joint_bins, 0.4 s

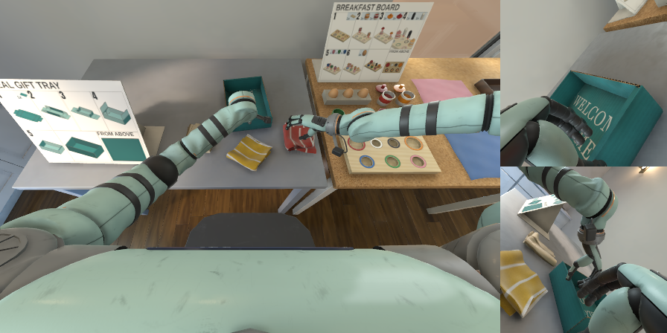R joints 81 71 -112 109 67 15 4, 459 -160 922, 20 36 -91, 46 79 41, 47, tips 13 9 105, 18 69 106, 3 69 106. L joints 47 9 -41 79 29 -87 74, 566 -1 877, 10 0 -100, -99 8 -10, 30, tips 13 -18 104, 18 -61 106, 3 -60 105. Torso joints 295. Base. Head 0 60. Camera 96 -2 1402, 43 0 -90, 0 -100 0

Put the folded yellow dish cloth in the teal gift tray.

128 128 128 128 128 128 128 150 128 128 128 128 128 128 128 128 128 133 132 125 133 137 121 134 94 128 128 128 128 128 128 128 128 128 128 128 128 128 128 128
